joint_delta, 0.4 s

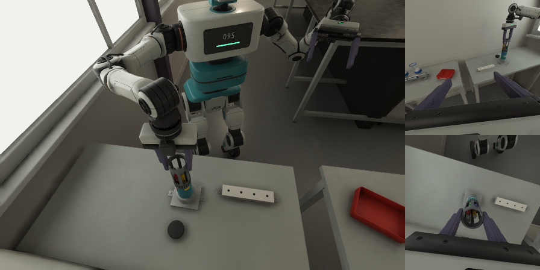R joints 96 42 -79 70 -91 106 -132, 555 -312 1009, 0 0 -100, 33 94 0, 58. L joints -12 47 65 134 -72 89 -14, 352 332 1113, 70 -57 -42, -62 -78 2, 128. Torso joints 335. Base. Camera 842 -303 1487, -61 15 -78, 29 96 -4

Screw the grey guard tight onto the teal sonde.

R498502502502500499999495 L499499500501500500499500 B500500500
